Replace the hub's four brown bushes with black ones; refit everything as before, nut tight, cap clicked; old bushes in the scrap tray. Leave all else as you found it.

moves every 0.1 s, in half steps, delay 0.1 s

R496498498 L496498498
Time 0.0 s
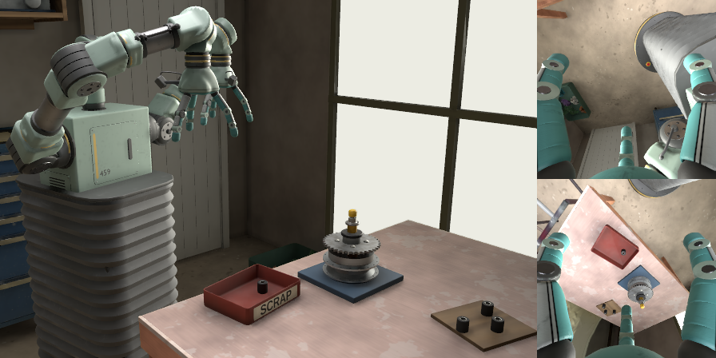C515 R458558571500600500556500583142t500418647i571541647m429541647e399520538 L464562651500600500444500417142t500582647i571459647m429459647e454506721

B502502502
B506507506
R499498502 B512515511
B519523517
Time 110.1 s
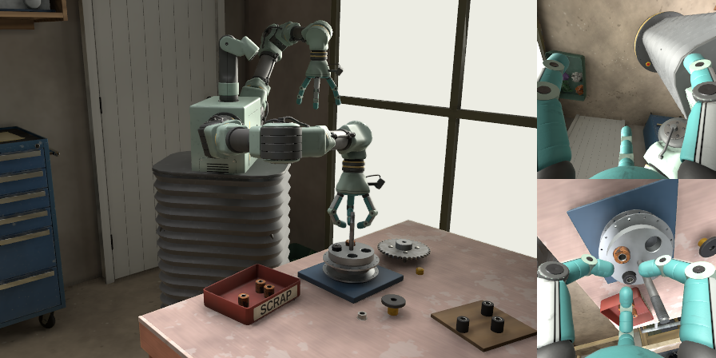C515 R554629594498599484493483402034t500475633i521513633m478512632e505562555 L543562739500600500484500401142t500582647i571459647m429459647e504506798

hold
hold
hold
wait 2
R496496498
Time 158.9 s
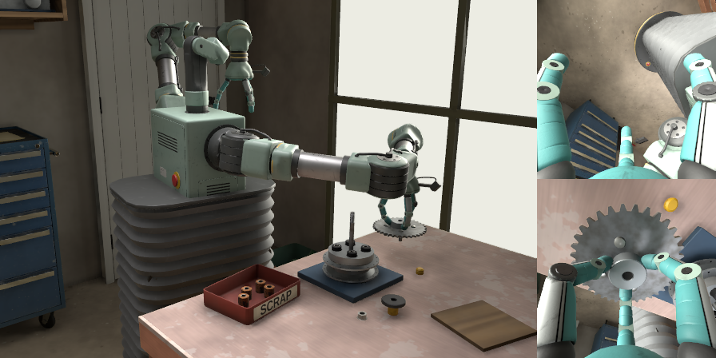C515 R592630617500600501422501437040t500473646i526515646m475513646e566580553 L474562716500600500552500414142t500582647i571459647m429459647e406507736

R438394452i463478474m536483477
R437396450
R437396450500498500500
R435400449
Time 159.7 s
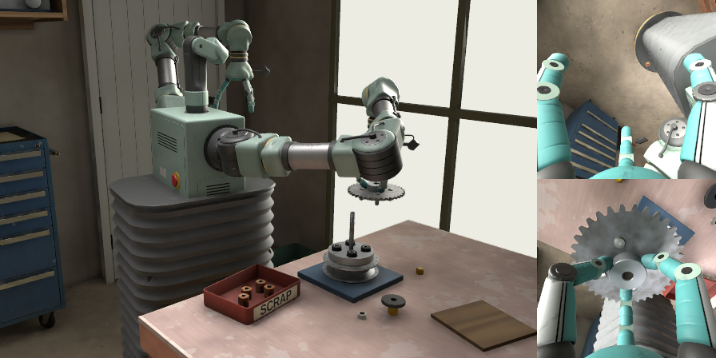C515 R569598598501600501423501436040t500473646i526514646m475514646e556564534 L474562716500600500552500414142t500582647i571459647m429459647e406507736

R415488431
R433502445
R453510463
R474508484
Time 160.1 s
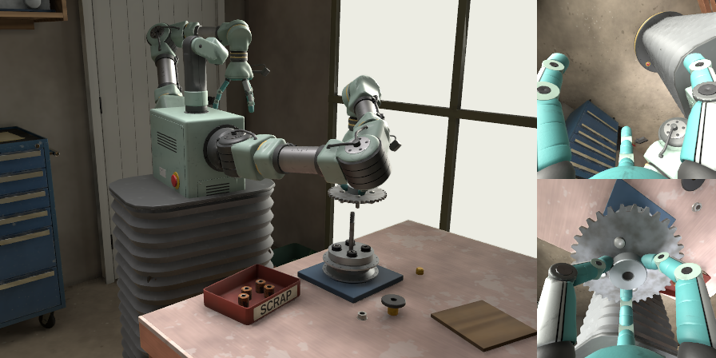C515 R555598586500600501424501436040t500473646i526514646m475514646e547565523 L474561716500600500552500414142t500582647i571459647m429459647e406507736

R489502495
R496496500
Rt500529485m537483476
hold
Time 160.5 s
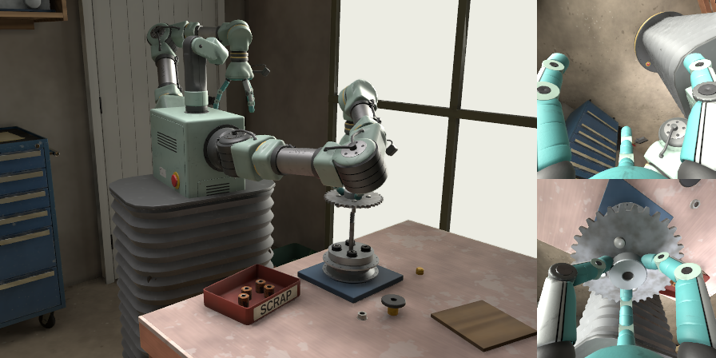C515 R554600585500600501424500435040t500473646i526514646m475514646e545567520 L474562716500600500552500414142t500582647i571459647m429459647e406507736

hold
hold
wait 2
R497490503
hold
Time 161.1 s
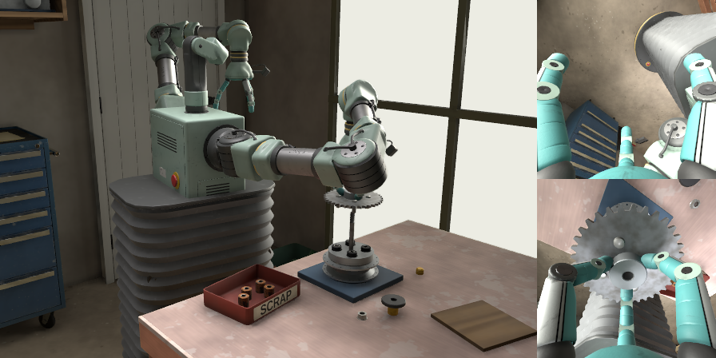C515 R553600585500600501424500435040t500473646i526514646m476515646e545567520 L474562716500600500551500414142t500582647i571459647m429459647e406507736

R495490502
hold
hold
R497502503498500499500
R496514505496502498500
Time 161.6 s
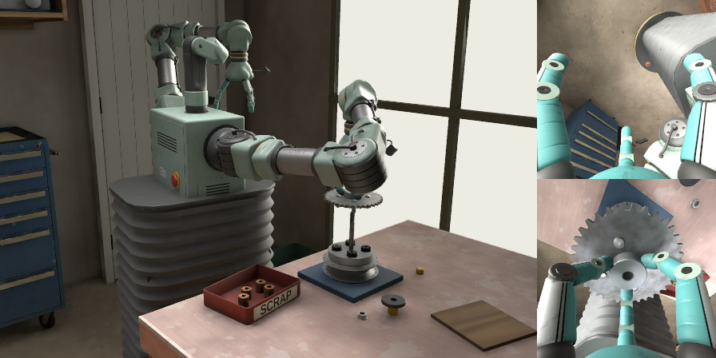C515 R553600585500600501424500436040t500473646i526514646m476515646e545567520 L474562716500600500552500414142t500582647i571459647m429459647e406507736

R498522505i462479473
R497522503496502500500
R497520501
R496520500
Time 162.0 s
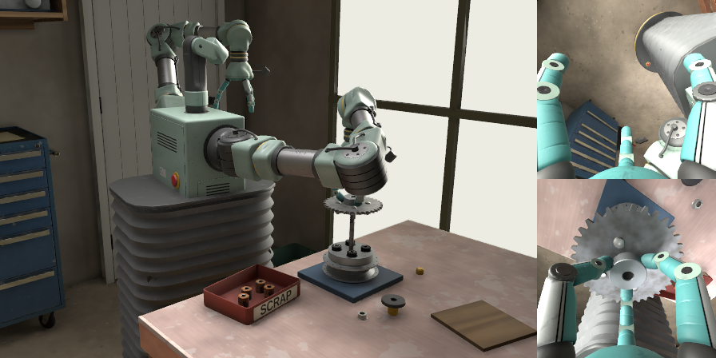C515 R553605585500600498423499436040t500473646i526514646m476515646e546568521 L474562716500600500552500414142t500582647i571459647m429459647e406507736

R497520501
R497520501
R497528501
R496536500
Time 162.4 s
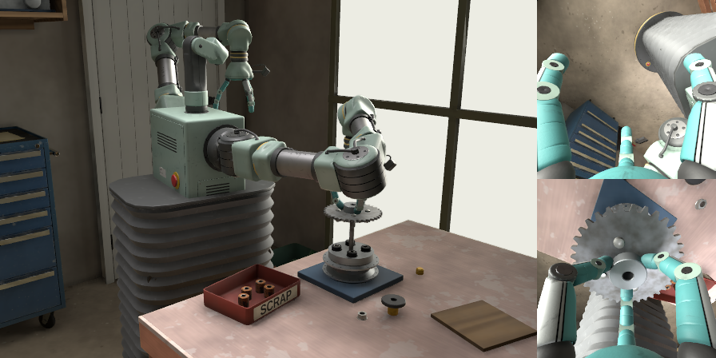C515 R554610585500600498423499436040t500473646i526514646m476515646e545570520 L474562716500600500552500414142t500582647i571459647m429459647e406507736

R496548500i461480473
R496552500
R495550502
R497542503
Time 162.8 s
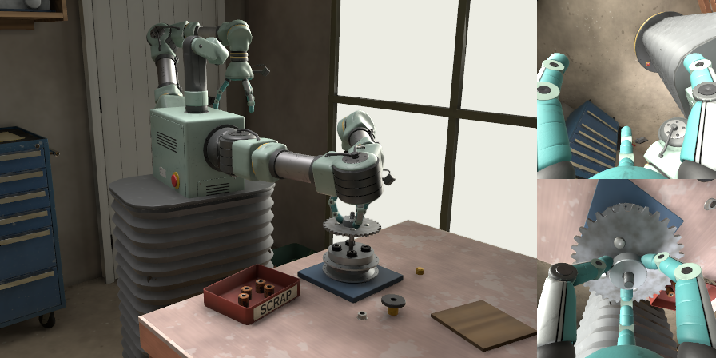C515 R553620585500600498423498436040t500473646i526514646m475515646e544573518 L474562716500600500552500414142t500582647i571459647m429459647e406507736

R497530501
R497522501
R497516501
R496516500
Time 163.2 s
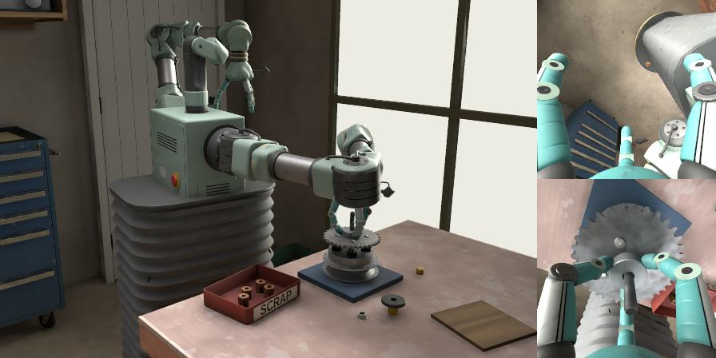C515 R554627585500600498423499436040t500474646i526514646m476515646e543575518 L474562716500600500552500414142t500582647i571459647m429459647e406507736

R496516500
R496518500
R496522500
R496522500
